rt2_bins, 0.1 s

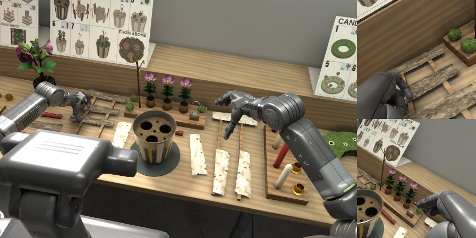R 475 -223 1178, 5 38 -92, 95 28 16, 96, tips 15 -12 123, 21 106 124, 4 106 125, -13 107 122, -28 104 102. L 637 304 908, 0 -20 -98, -100 1 0, 31, tips 16 -15 107, 16 -79 107, 6 -43 74, -10 -40 66, -21 -39 59. Base. Camera -137 -161 1796, 68 8 -73, 17 -98 6

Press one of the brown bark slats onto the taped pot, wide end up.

0 128 128 128 128 128 128 0 128 128 128 128 128 128 128 128 128 128 128 128 128 128 128 128 128 123 128 128 128 174 128 128 128 128 128 128 128 128 128 128 128 128 128 128 128 128 128 128
